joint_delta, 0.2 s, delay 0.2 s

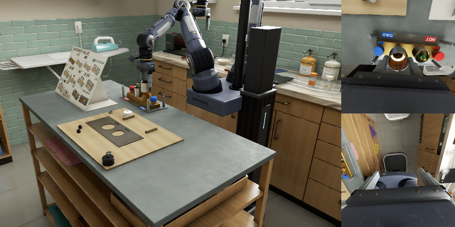R joints -42 10 -3 90 -15 92 39, 348 -81 367, 0 0 -100, 0 -100 0, 110. L joints -31 56 -109 125 55 64 -13, 256 410 122, 0 0 -100, 100 -7 0, 55. Torso joints 562. Base. Camera -947 1272 563, 70 -60 -38, -65 -76 1

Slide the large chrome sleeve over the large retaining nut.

L511499521507514483492490 B500500500
